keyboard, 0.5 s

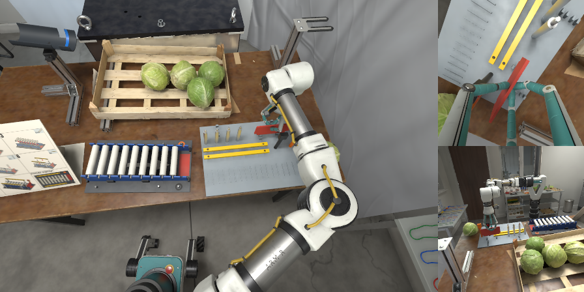R 244 762 440, 0 100 0, -13 0 99, 0, tips 0 -9 198, 4 4 197, -3 4 197. Base. Camera 868, 3 91 41, 100 -3 0

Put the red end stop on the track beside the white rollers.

> a14 r59 s6 q9 z47 index 1 0 1 middle -2 0 0
